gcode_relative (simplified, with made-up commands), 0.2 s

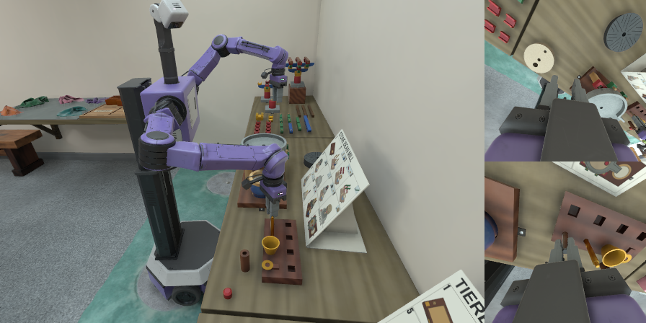R 453 -474 861, 0 0 -100, 38 -93 0, 12. L 556 156 1082, 0 0 -100, 37 -93 0, 30. Base. Camera 359 -1159 1434, 0 88 -47, 100 -2 -4

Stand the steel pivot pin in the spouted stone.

T1 G91 G1 X-0.3 Y1.9 Z20.4 A0.0 B0.0 C0.0 S0.0
